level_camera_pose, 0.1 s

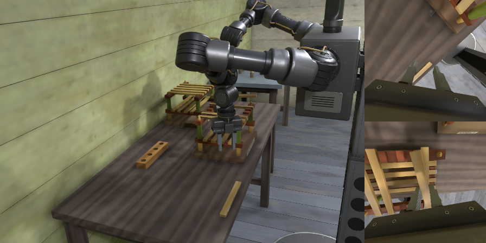R 199 472 1532, 3 99 12, 21 -12 97, 21. L 141 568 1147, 0 100 0, 99 0 10, 42. Base. Camera 715, -2 37 93, 100 6 0
R550618633503599512521488597021 L535642537500600500599500510042 B500500500

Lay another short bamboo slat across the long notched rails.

R545622627505599512534487593000 L536647526500600500600500495042
